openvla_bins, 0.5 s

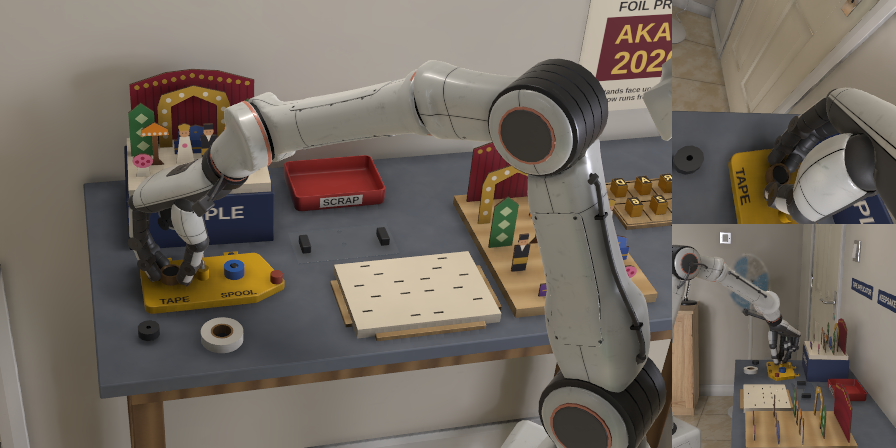R -237 63 1606, -4 82 57, -89 -30 35, 22, tips 21 45 176, 35 86 179, 9 90 178, -14 57 90, -30 56 81. Camera 1025, 4 -82 -58

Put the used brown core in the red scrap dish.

153 99 115 132 129 130 13 128 127 128 128 129 128 128 129 129 128 129 123 128 129 124
